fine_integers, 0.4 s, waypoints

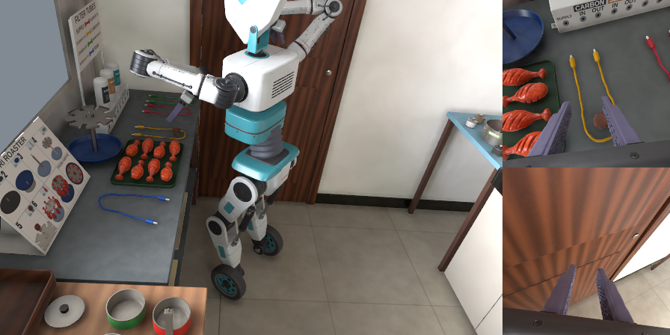R 219 -446 1199, 5 -70 -71, -100 -6 -1, 36. L 394 161 932, 48 27 -84, 49 -87 -1, 53. Base. Camera -715 1309 1793, 41 -71 -58, -83 -55 10
21866,-44599,119916,18201,-17179,7589,3577,39359,16144,93151,-27850,-7210,-8269,5299,0,0,0

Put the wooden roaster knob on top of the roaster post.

21873,-44591,119887,18206,-17175,7578,3577,38101,12849,89882,-28137,-6972,-8066,5299,-1,-1,2
